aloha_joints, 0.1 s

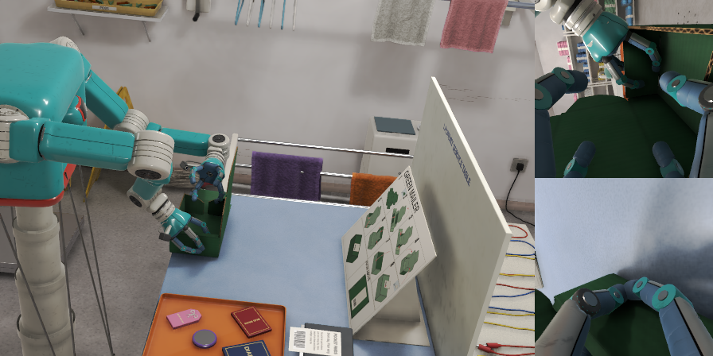R joints 89 23 -121 107 32 -76 4, 466 -128 36, 71 -15 -69, -36 76 -54, 20, tips 0 -4 123, 8 0 124, 0 29 123, -27 0 123. L joints 34 14 -14 62 101 -85 -46, 473 56 104, -17 -97 -17, -64 24 -73, 78, tips 0 46 123, 46 0 123, 0 -45 123, -46 0 123. Torso joints 560. Base. Camera 481 -1591 1087, 9 87 -49, 99 -5 9
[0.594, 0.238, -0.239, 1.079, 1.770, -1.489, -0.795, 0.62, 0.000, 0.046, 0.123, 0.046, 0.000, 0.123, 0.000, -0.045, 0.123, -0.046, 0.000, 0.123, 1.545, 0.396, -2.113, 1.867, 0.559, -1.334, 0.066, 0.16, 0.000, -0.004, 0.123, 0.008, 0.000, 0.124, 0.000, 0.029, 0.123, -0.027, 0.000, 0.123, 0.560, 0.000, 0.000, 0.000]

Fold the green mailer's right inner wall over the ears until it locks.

[0.590, 0.230, -0.237, 1.034, 1.774, -1.499, -0.820, 0.68, 0.000, 0.053, 0.122, 0.046, 0.000, 0.124, 0.000, -0.046, 0.124, -0.053, 0.000, 0.123, 1.544, 0.376, -2.100, 1.834, 0.597, -1.348, 0.058, 0.00, 0.000, 0.014, 0.110, -0.017, 0.000, 0.104, 0.000, 0.004, 0.111, -0.001, 0.000, 0.110, 0.559, 0.000, 0.000, 0.000]
